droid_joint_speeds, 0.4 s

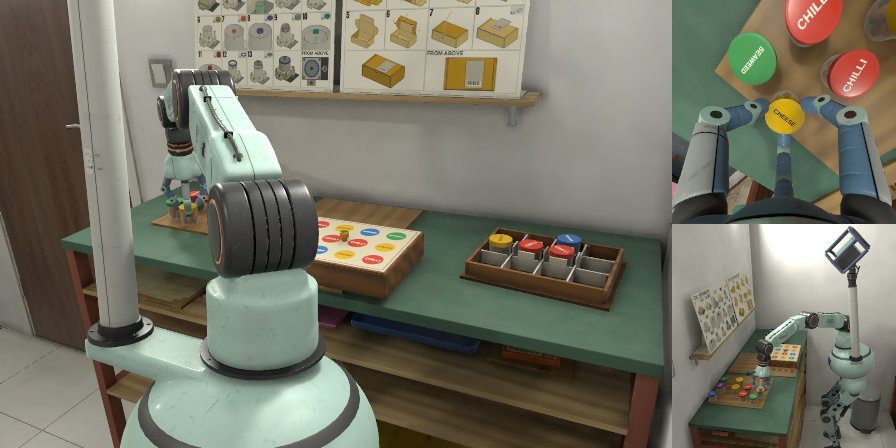R joints -50 63 41 -6 62 129, 454 569 54, 10 14 -99, 23 -97 -11, 40, tips 0 -27 146, 25 14 146, -24 14 146. Torso joints 280. Base. Camera -571 -399 535, 82 44 -37, 45 -89 -5

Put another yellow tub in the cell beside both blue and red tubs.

[0.00, -0.02, 0.00, 0.00, 0.03, 0.00, 0.82, 0.000, 0.000, 0.000, 0.000, 0.000, 0.000, 0.000, 0.000, 0.000, 0.000, 0.000, 0.000, 0.000]
